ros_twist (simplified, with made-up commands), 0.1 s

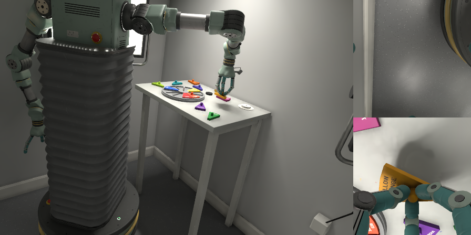R 287 -615 937, 0 0 -100, -99 -12 0, 8, tips 0 -11 146, 12 7 145, -10 5 146. L 106 387 456, 0 0 -100, 0 -100 0, 142, tips 0 82 147, 71 -41 147, -71 -41 147. Base. Camera -1027 -555 1288, 92 12 -38, 18 -97 13

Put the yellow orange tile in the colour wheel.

right_twist: {linear: {x: 0.078, y: 0.122, z: 0.001}, angular: {x: 0.00, y: 0.00, z: -1.37}}
right_gripper: {position: 0.000}
right_thumb: {thumb_x: 0.000, thumb_y: 0.017, thumb_z: -0.009}
right_index: {index_x: -0.020, index_y: -0.009, index_z: -0.019}
right_middle: {middle_x: 0.030, middle_y: -0.010, middle_z: -0.019}
left_twist: {linear: {x: 0.000, y: 0.000, z: 0.000}, angular: {x: 0.00, y: 0.00, z: 0.00}}
left_gripper: {position: 0.142}
left_thumb: {thumb_x: 0.000, thumb_y: 0.000, thumb_z: 0.000}
left_index: {index_x: 0.000, index_y: 0.000, index_z: 0.000}
left_middle: {middle_x: 0.000, middle_y: 0.000, middle_z: 0.000}
cmd_vel: {linear: {x: 0.000, y: 0.000}, angular: {z: 0.00}}
